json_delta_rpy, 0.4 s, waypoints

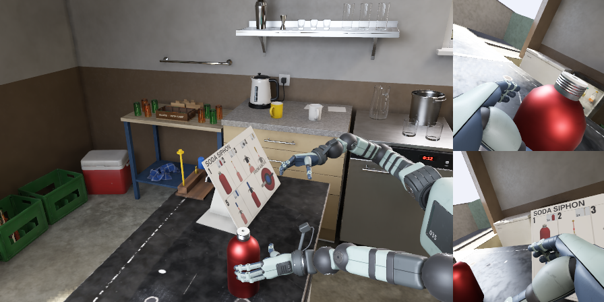R 492 -288 224, 44 83 -34, 90 -42 13, 81, tips 13 -10 103, 18 89 104, 3 90 105, -11 90 102. L 676 19 130, 61 -74 -26, -77 -64 1, 81, tips 13 29 91, 18 -108 92, 3 -108 93, -11 -108 89. Base. Camera 766 791 788, -3 -92 -40, -100 4 -2

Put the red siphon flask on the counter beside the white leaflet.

{"right": {"position": {"x": -0.2, "y": 0.1, "z": 0.2}, "rotation": {"roll": -0.1, "pitch": -0.1, "yaw": 0.0}}, "left": {"position": {"x": 16.0, "y": -19.1, "z": -7.2}, "thumb": {"thumb_x": 0.0, "thumb_y": 0.2, "thumb_z": -0.1}, "index": {"index_x": 0.0, "index_y": -0.2, "index_z": -0.1}, "ring": {"ring_x": 0.0, "ring_y": 0.1, "ring_z": -0.1}}}
